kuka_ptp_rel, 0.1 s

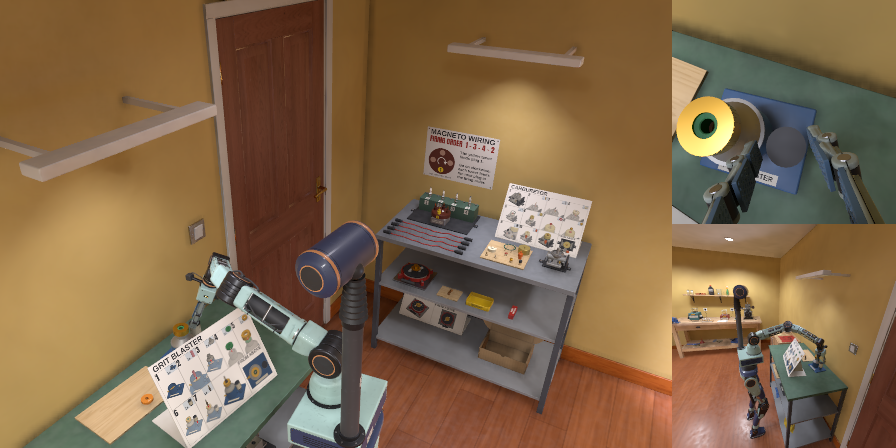R joints 3 69 -52 64 79 66 -88, 701 -246 950, 37 17 -91, 43 -90 0, 54. Torso joints 429. Base. Camera -415 1130 2307, 32 -82 -48, -93 -37 1

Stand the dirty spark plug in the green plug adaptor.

PTP_REL {A1 -0.74, A2 -1.26, A3 -1.53, A4 -0.40, A5 -0.85, A6 2.05, A7 0.70}
